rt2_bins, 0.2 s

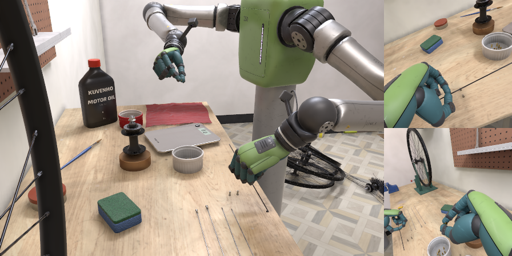R 441 151 235, -14 79 -60, 88 37 29, 0, tips 15 37 124, 16 53 125, 7 44 72, -10 41 64, -21 40 58. L 384 458 63, -3 -32 -95, -98 18 -3, 0, tips 18 -39 106, 19 -51 108, 7 -44 68, -10 -42 60, -22 -40 54. Camera 742 1043 469, -33 -86 -38, -93 36 0

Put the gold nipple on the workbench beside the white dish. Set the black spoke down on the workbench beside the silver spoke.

0 113 145 105 104 126 125 254 128 128 128 128 128 128 128 128 128 128 128 128 128 128 128 125 140 121 138 128 123 255 128 128 128 128 128 128 128 128 128 128 128 128 128 128 128
